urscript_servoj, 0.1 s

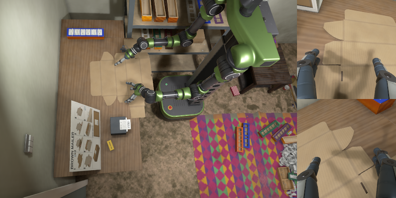R joints -6 4 93 30 -43 94, 663 -163 845, 64 -21 -74, -41 -91 -10, 126, tips 0 -75 146, 12 74 147, -12 73 147. L joints 3 3 94 54 -70 61, 626 142 846, 66 -14 -74, -9 -99 10, 126, tips 0 75 145, 12 -74 147, -12 -74 147. Torso joints 628. Base. Camera 733 693 2367, -16 -30 -94, -98 12 13
servoj([-0.0991, 0.0774, 1.6179, 0.5271, -0.7568, 1.6493]) # right
rq_move(0) # right
set_thumb([0.000, -0.075, 0.146]) # right
set_index([0.012, 0.074, 0.147]) # right
set_middle([-0.012, 0.073, 0.147]) # right
servoj([0.0528, 0.0552, 1.6445, 0.9488, -1.2201, 1.0618]) # left
rq_move(0) # left
set_thumb([0.000, 0.075, 0.145]) # left
set_index([0.012, -0.074, 0.147]) # left
set_middle([-0.012, -0.074, 0.147]) # left
set_torso([0.628])
set_base([0.000, 0.000, 0.0000])

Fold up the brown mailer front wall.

servoj([-0.0957, 0.0834, 1.6381, 0.5176, -0.7794, 1.6651]) # right
set_middle([-0.012, 0.074, 0.146]) # right
servoj([0.0564, 0.0601, 1.6658, 0.9435, -1.2383, 1.0831]) # left
set_middle([-0.012, -0.075, 0.147]) # left
